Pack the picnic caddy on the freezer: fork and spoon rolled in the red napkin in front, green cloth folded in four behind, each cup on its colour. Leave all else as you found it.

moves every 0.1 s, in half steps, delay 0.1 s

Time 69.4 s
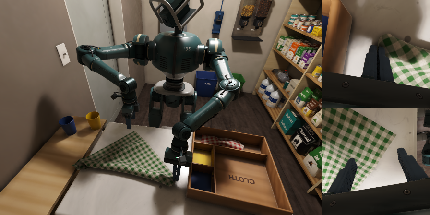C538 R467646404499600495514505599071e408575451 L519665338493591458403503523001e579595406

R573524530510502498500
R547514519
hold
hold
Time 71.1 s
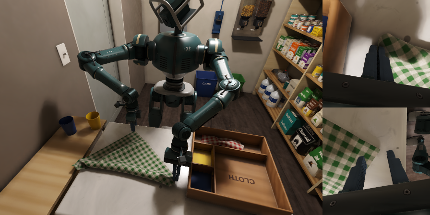C538 R465664412501600500508500600037e407583451 L519665339493591458403503523001e579595406

R498510498498500500500 L483498526
R498510498496500501500 L484498524
R498506500 L491498514
hold
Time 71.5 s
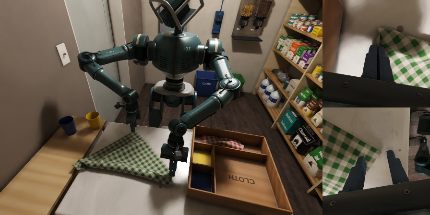C538 R465666412500600498508502600037e407584452 L515665344493590458403504523001e579594406

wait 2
R500506500
R500516500
R500522500
R500522500
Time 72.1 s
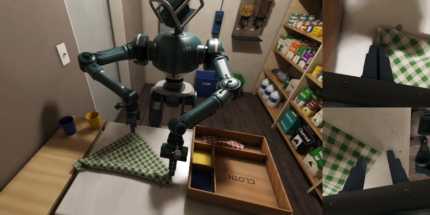C538 R465668412500600498508502600037e407585451 L515665344493591458403503523001e579594406

R500518500
R502510500
R500506500
R500506500
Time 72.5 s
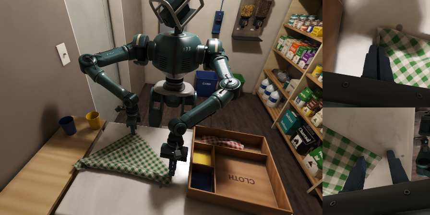C538 R465671412500600498508502600036e408587451 L515665344493591458403503523001e579594406

hold
R500506500500500500464
hold
R498506502502500500500
hold
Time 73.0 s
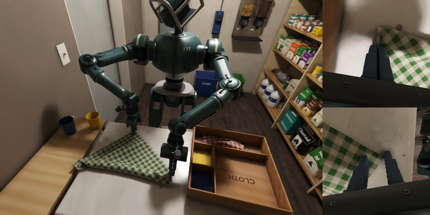C538 R465672412500600497508503600018e407587451 L515665344493591458403503523001e579594406

L498500500
hold
R498506502
hold
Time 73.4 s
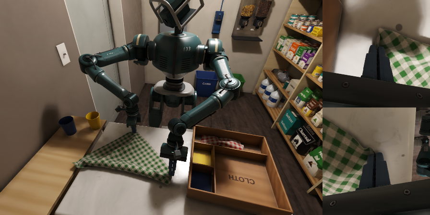C538 R465671412500600497508503600002e407587451 L515665344493591458403503523001e579594406

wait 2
R492462510498500498500 L502466522503488505500
R486418519495502497500 L503430544508476511500
R486396521493502495500 L505414554509474513500
R486398521493502495500 L505416556509472513500e536450499
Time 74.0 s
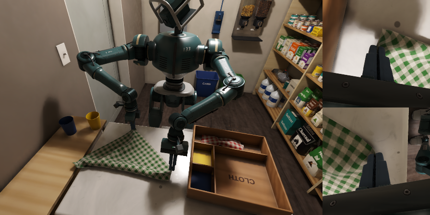C538 R464663414502600495509505600002e404583456 L515657349493591460401499514001e583589406

R486404519493502495500 L505418556511472512500
R486406521495500495500e478464551 L504418558511472512500
R484410524495500495500 L504418562511470512500
R482414522493502497500 L505420564511470514500
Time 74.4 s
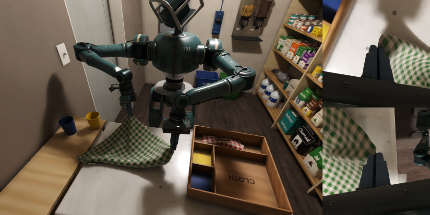C538 R460640419506599489510510599002e397575468 L516639361491593464401488494001e591579406

R482420524495502497500 L505420566511472514500
R482422524495500495500 L506420568511472514500
R482422524495500495500 L506420568511470512500
R483424526495502497500 L506420568511470512500
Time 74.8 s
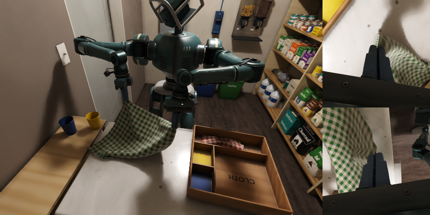C538 R457622424509598484511515598002e393572480 L517622376488594469406479471001e597571408

R481424526495502497500 L506420570511470514500
R480426524495502497500 L506422572511470514500
R481432526493502497500 L505428576511470512500e509458514
R479438529495500497500 L504434581511470512500e509456516
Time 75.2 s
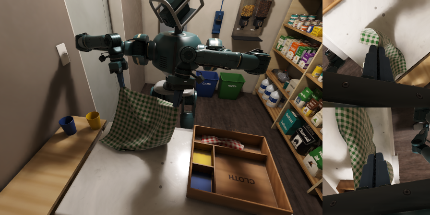C538 R452605430512597480513519597002e392571489 L519604392485595473418473450001e601564410

R478444531495500497500 L505442585511470514500
R476450531495502497500 L508450588511470514500
R476456533495502497500 L509454594511472514500
R477458535 L507456596511472512500
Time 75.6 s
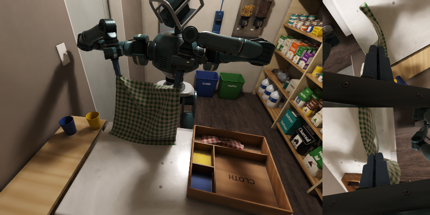C538 R447592437514596476514523596002e391572497 L520591410481595476435469431001e603555414

R475460536498500498500 L507458595511472512500
R476462531495500497500 L505462587509472513500e507440535
R486476519 L503476556508482509500e511446536
R495492507 L500490522
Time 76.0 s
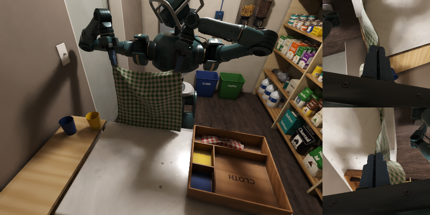C538 R442582446517595472515526596002e390575504 L522582432476594477456468416001e605542422

hold
L499500496500500500500
L500500500
hold
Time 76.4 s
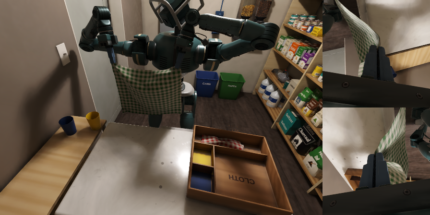C538 R441582446516595472514525596002e390575503 L522581433475595479457469415001e606542422

R499502494 L499502494
R494506460498500500500 L494506460498500500500
R488512419496500501500 L488514419496500501500
R484518399494500501500e503478463 L483518397496500501500
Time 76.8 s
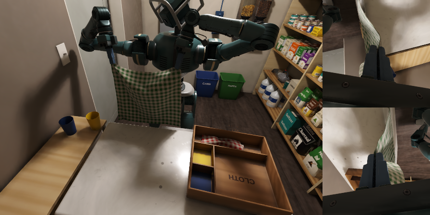C538 R441582443516595472514526595002e390574502 L521582430475594478457469416001e606543421

R483520395494500501500e504480458 L483520395494500501500
R484518399492500502500e505480456 L484520401492500502500
R484522399492500502500 L486520399492498502500
R483522397492500500500 L485522397494498501500
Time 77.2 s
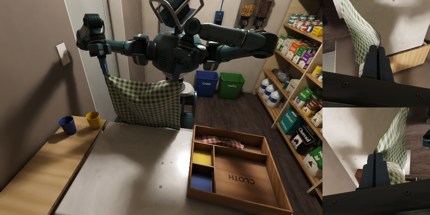C538 R437586420516594469514529595002e391570492 L517586408475593475456466417001e605550417

R485524397494500499500 L484524399494500501500
R486528401494502501500 L484528401492500502500
R485534405492502502500e516492448 L485534403492500502500
R485542407492500502500e517496452 L485542407494500501500
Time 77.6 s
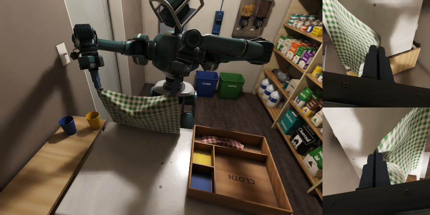C538 R433593395515592465514533593002e395567477 L514592383474592470457462418001e600557412

R486550411492500502500 L486550411494500501500
R487558415494500501500 L487558417492500502500
R488562419494500499500 L486564419
R488566421492500500500 L486566421494500501500
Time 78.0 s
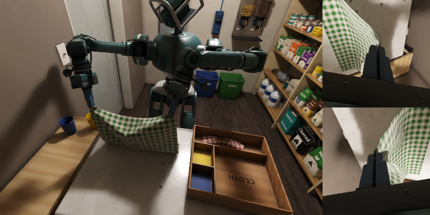C538 R431603378515591462514536592002e398568468 L511602366474591467457459420001e596563409

R489570425492500502500 L487568425492500502500
R490574433492500502500 L488572433492498502500
R492578442492500502500 L491578445492498502500
R494582462e513530475 L493584465
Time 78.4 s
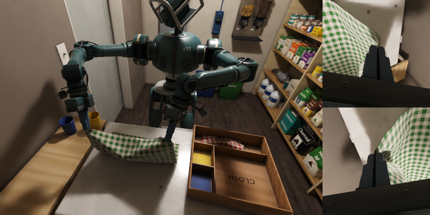C538 R428618362514589458514541590002e403573458 L509618349474589464457455421001e588573406

R497586484e507530484 L497588484
R500584510504502499500e500526498 L500582510504500499500
R505578536512502500500 L503576536511500496500
R508564560520500500500 L508564560519500494500e508514500
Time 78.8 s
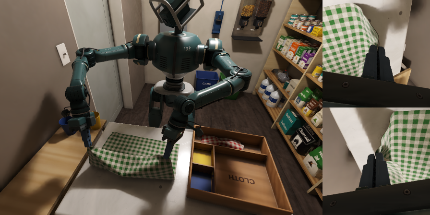C538 R427637358513589457514541590002e405580454 L508636345474589463457455422001e586582405

R512550577529500500500 L513552577527498492500e506510499
R514538591533502500500 L516538589533498489500
R514530597535502499500 L515532597534498489500
R514528599536502499500 L516528599535498491500
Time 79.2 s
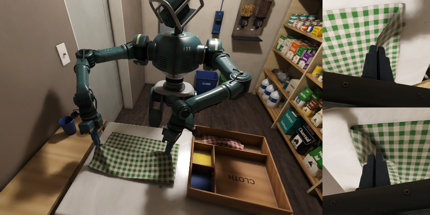C538 R430649373513596475515523596002e402582458 L510649361480596480456473415001e588585406

R513524595535502499500 L515524595533500491500
R511514563522500500500 L508514562521500494500
R502504522510500500500 L502504522
L500500502504500499500
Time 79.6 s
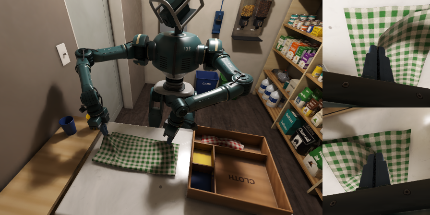C538 R433654393514599498516500599002e400582462 L513654380486599501456495411001e590588406

R502500498 L500500500502500500500
hold
hold
L500500498
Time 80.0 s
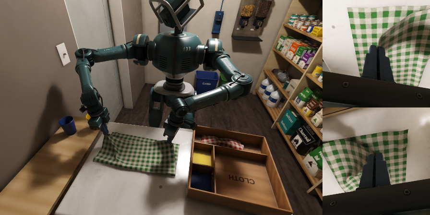C538 R433654393514599498516499599002e400582462 L513654380486599502456496411001e590588406

R500500500500498500500
R507512513503486504500e503496493 L513512504503502493500
R516528529510468508500e507500486 L528528509505506485500
R521536534513456512500e512504479 L533536512506510480500
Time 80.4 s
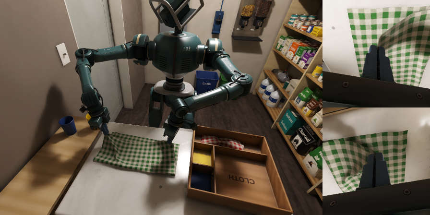C538 R434656395512599501508498600002e401582460 L515655380490599504454498411001e589588406

R519534533513454512500e512504479 L529532512506510478500
R512526530512454510500 L522522516506508478500
R508524529512454510500 L514518520506508480500
R505522525513454512500 L509514523506508480500
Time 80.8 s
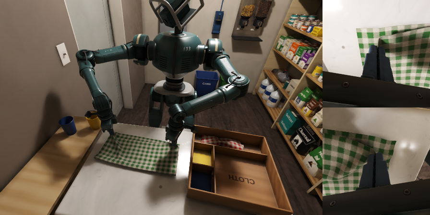C538 R437663401502599511477489597002e403583457 L521662383504600508449509414001e586589406

R505520524513454512525 L506512521507510482524
R503514516507462507500 L503506516504522491500
R501504506500472500500 L502502508500540502500
R503484504497478496500 L504484499500548508500
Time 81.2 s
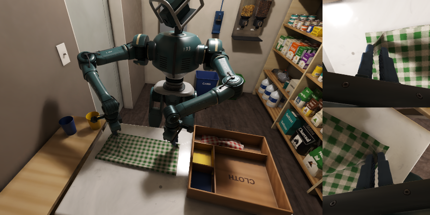C538 R438667406489598518448479583012e406584453 L522664387516598511442518421016e581590406

R507460507497480495500 L507462494500548510500
R507462507497486496500 L505464495499534506500e516466499
R503484504 L502484500e500466498
Le492470500
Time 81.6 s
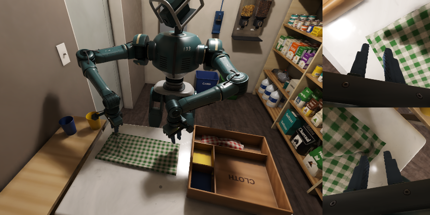C538 R440661407489598514436483575027e403582456 L523658387513599505419514444025e585585405

R514490497502496498516e502494500 L498494490500508502516e494474499
R539472492499488496500e513488483 L496480470501526506500
R567466487497482496500e524484469 L493474455502536508500
R586466481497478496500 L490478441500538508500
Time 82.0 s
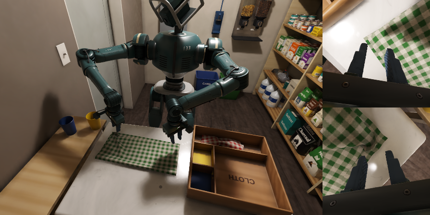C538 R445657406490599512431484571041e406579452 L522655383512599504411512456040e584580405

R595474477497478495500 L485486436499534506500
R599484474497480495500 L485494438499532506500
R600494470497480495500 L489500443499530506500
R602502467497480495500 L494506448499526504500
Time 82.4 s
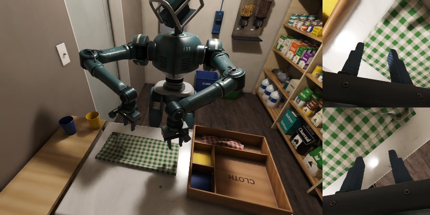C538 R467652401492599508420488559043e418579440 L520652369507600502402507480041e578582405

R604508469497480495500e573504447 L494510452499524504500
R603510467497480495500 L492512453499522504500
R602514467497478495500 L495514454501522504500
R602516469497478495500 L496514458501522504500
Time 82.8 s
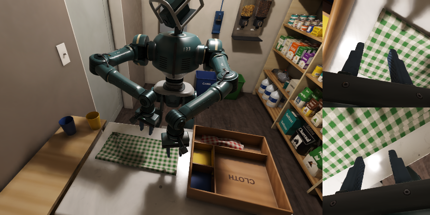C538 R490654393494600505411492545043e435581429 L518655358504600501400504498041e571587406

R601520474497480495500 L497518464499520504500
R602524477497480495500 L498522470499520504500
R600530478495480495500 L498526478499518504500
R600534480494480493500 L496528482498516502500
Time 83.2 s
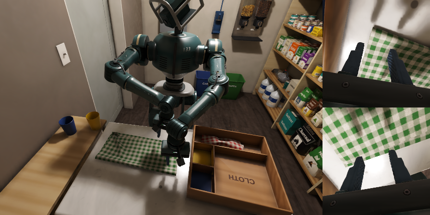C538 R510658388497600503405496532043e450585424 L518658351502600501401501512041e565590407

R577528487497484495500 L498524488498514502500
R536514495
hold
hold
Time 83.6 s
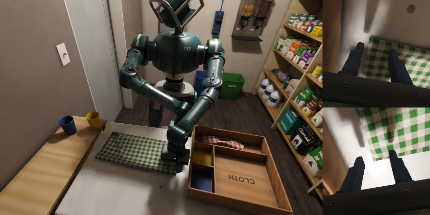C538 R526664385499600501402499522043e464590422 L517663349499600500402499521041e560594409

hold
hold
R500500500500498500500 L502502500500500500503
R496506499499496506500 L504510507501498506500
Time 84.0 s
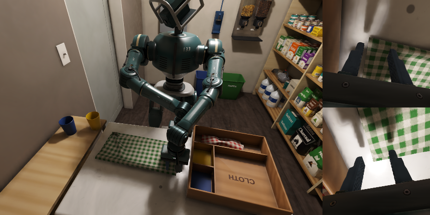C538 R526663385500600501402499522043e464590422 L517663349500600500402500521041e561594409

R493514497500496512500 L503518514503496514500
R495520497500496512500 L504522511502496512500
R498522498502496508500 L502524508502498508500
R496524501 L497526505
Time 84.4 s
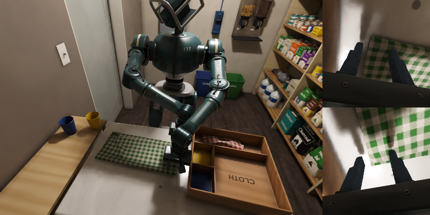C538 R525667385492600501402492518043e468592423 L518667351492600501402492519044e568596407

R498526500 L498526502
R500518500 L500518500
R500510500 L500510500
R500508500
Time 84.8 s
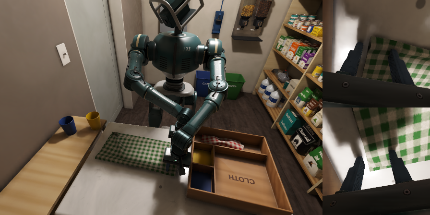C538 R524671385492600501402492518042e469594423 L518670351491600501402491519044e567598408

R500508498
R500508498500500500503
R500508498500500500460 L500508500502500502460
R502508498500500500460 L500508500502500502460
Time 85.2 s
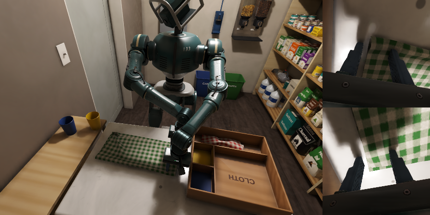C538 R524671385492600501402492518044e469594423 L518670351492600501402492519044e567598408

R498506498500502502460 L498508500500500502460
L492506502500500502467
hold
hold
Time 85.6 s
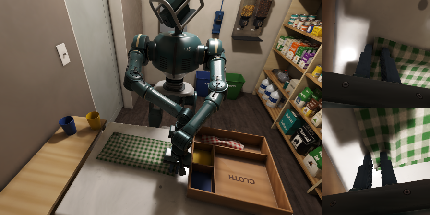C538 R524671384492600500402492519011e469594423 L518670351492600501402492518013e567598408

R501508504502498502500 L500508500
R501512506
L506514499
R501512506
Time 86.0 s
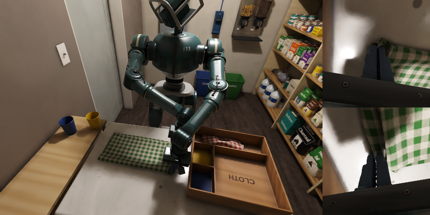C538 R524670384491600500402491518004e469593423 L517669351491600501402490519002e567597408

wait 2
R503512505 L506514499
R501506506 L504506499
R495468505497500495500 L498470498496500499500
R489426504488498492500 L491428498490500500500
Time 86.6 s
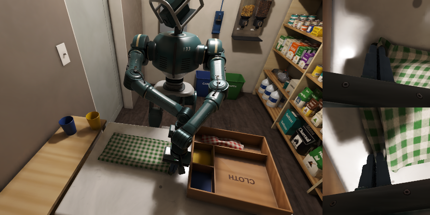C538 R524669384491600500402492518003e466591422 L517669352491600501402491519002e570596407

R484400501486498491500 L487398498488500502500
R486394501486498491500 L487392498489500504500
R489396496486498491500 L489392494489500504500
R491398494484498491500 L492392491488502502500
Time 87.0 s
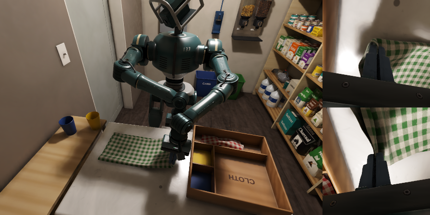C538 R521650384498599489401500517003e457581423 L515650352489599494402491520002e575586406

R494398493484496491500 L494392491486502503500
R496396493486496491500 L494392491486500503500
R498396490486498491500 L496394489487500505500
R498398490484498491500 L496392489489500504500
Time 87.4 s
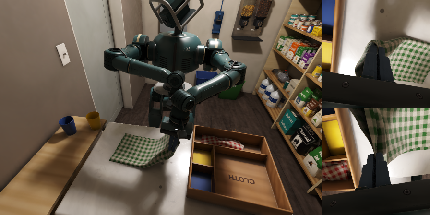C538 R520627383506597477401509514003e448569426 L513627350487598484403491522002e579573406

R498398492484498491500 L496392491488500502500
R498396490484498491500e482452520 L496392491486502503500
R498396490484496491500e486452521 L496392489486502503500
R498396492484496491500 L498392488486500503500
